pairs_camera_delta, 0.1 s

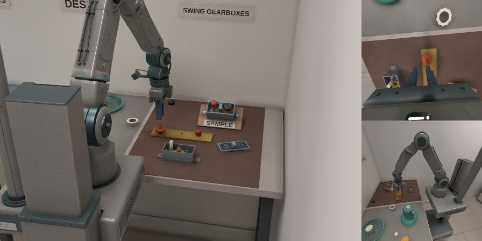R -76 -22 1618, 0 88 48, 19 -47 86, 22. Base. Camera 856, 0 -88 -48

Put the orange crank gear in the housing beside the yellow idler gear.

position x=-4 y=+1 z=+22 rotation rx=+0.2 ry=+0.2 rz=+0.1 | base forward=+0 left=+0 turn_left=+0.0
